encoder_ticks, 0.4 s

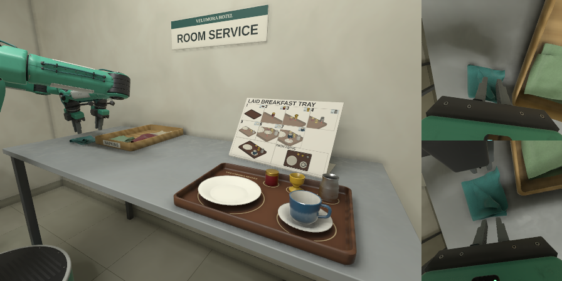R joints 78 23 -97 115 -117 71 -82, 473 30 80, 18 24 -95, -1 -97 -24, 20. L joints 78 12 -91 81 -103 99 70, 596 29 78, -6 24 -97, -1 -97 -24, 20. Torso joints 664. Base. Camera -174 -1210 335, 83 49 -25, 51 -86 0
2936,2309,941,3361,715,2858,1120,20,2934,2190,1012,2975,874,3171,2840,20,664,0,0,2048

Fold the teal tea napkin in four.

2950,2294,942,3358,736,2882,1118,20,2935,2204,1026,2981,882,3160,2831,20,664,0,0,2048
